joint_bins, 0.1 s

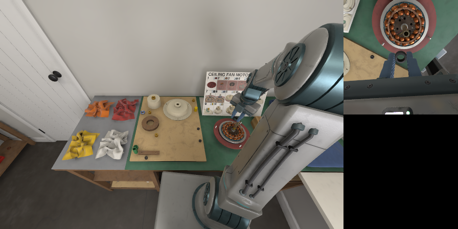R joints 14 10 -6 120 1 50 27, 436 -128 209, 0 0 -100, -73 -68 0, 23. Torso joints 530. Base. Camera 0 158 717, 64 7 -77, 10 -99 0

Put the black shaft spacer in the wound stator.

131 134 127 124 129 127 123 42 128 128 128 128
